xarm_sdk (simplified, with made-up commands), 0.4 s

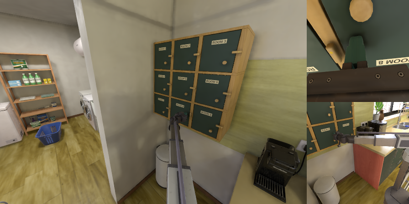R 557 -701 1219, 8 -100 -1, 100 8 0, 0. Base. Camera 28 111 1673, 74 -59 -33, -63 -78 0
arm.set_servo_cartesian([557.3, -701.3, 1219.1, 158.9, 89.6, 73.4])
arm.set_gripper_position(0)
base.move(0.0, 0.0, 0.0)

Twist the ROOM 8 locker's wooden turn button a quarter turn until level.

arm.set_servo_cartesian([532.2, -681.5, 1218.5, 153.4, 89.6, 67.8])
arm.set_gripper_position(270)
base.move(-0.2, 0.0, 0.0)
